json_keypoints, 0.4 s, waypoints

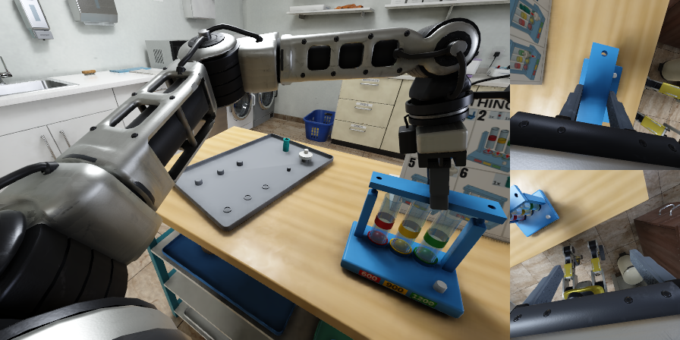R 360 -181 336, 0 0 -100, 1 -100 0, 110. L 501 57 167, 9 -33 -94, -97 -26 0, 39. Base. Head 46 32. Camera 103 64 379, 60 61 -53, 71 -70 0
{"right": {"points": [360.0, -181.0, 456.5, 359.5, -116.2, 336.4, 360.3, -246.2, 336.6]}, "left": {"points": [490.1, 97.0, 279.6, 472.6, 49.8, 166.8, 529.5, 64.9, 167.0]}, "base": [0.0, 0.0, 0.000], "head": [0.795, 0.553]}

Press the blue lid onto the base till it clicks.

{"right": {"points": [360.1, -181.2, 456.2, 359.6, -116.3, 336.1, 360.4, -246.3, 336.3]}, "left": {"points": [490.1, 98.2, 270.1, 477.4, 53.2, 157.1, 522.9, 64.9, 157.1]}, "base": [0.0, 0.0, 0.001]}
